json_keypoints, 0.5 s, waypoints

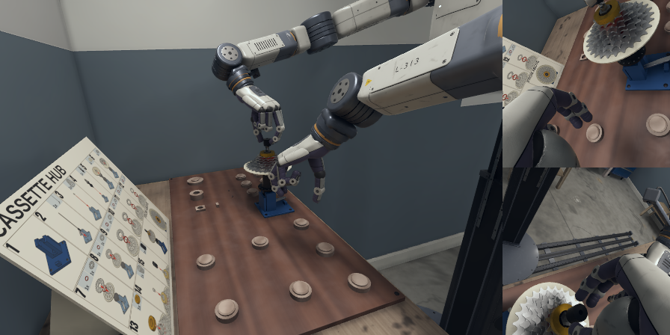R 539 16 1044, -2 2 -100, -88 47 2, 25, tips 15 27 124, 24 66 125, 6 67 125, -10 40 66, -22 39 60. L 462 178 963, 0 0 -100, -91 42 0, 61, tips 15 -8 124, 24 -85 125, 6 -85 125, -10 -40 66, -21 -39 60. Base. Camera 488 693 1210, 13 -93 -34, -99 -13 -5
{"right": {"points": [541.4, 13.8, 1164.5, 559.0, 5.5, 1044.0, 519.8, 26.6, 1045.0], "thumb": [15.1, 27.1, 124.1], "index": [24.1, 66.1, 124.9], "middle": [6.1, 67.2, 124.7], "ring": [-10.2, 40.4, 65.7], "little": [-21.6, 39.4, 59.6]}, "left": {"points": [462.2, 178.1, 1083.1, 425.2, 195.6, 963.2, 498.9, 161.3, 963.0], "thumb": [15.1, -8.5, 124.4], "index": [23.5, -84.6, 125.4], "middle": [6.1, -85.1, 125.3], "ring": [-9.8, -40.5, 65.7], "little": [-21.1, -39.4, 59.8]}, "base": [0.0, 0.0, 0.000]}

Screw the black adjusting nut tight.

{"right": {"points": [541.5, 12.8, 1164.1, 558.9, 4.3, 1043.7, 520.9, 24.8, 1044.6], "thumb": [15.2, 29.0, 124.1], "index": [24.1, 64.6, 124.9], "middle": [6.1, 65.2, 124.8], "ring": [-10.3, 40.4, 65.7], "little": [-21.1, 39.5, 59.6]}, "left": {"points": [462.3, 177.4, 1083.4, 425.1, 195.0, 963.6, 499.1, 160.6, 963.3], "thumb": [15.2, -7.9, 124.4], "index": [23.5, -84.8, 125.4], "middle": [6.0, -84.9, 125.6], "ring": [-9.9, -40.5, 65.0], "little": [-20.8, -39.5, 60.0]}, "base": [0.1, -0.1, 0.000]}
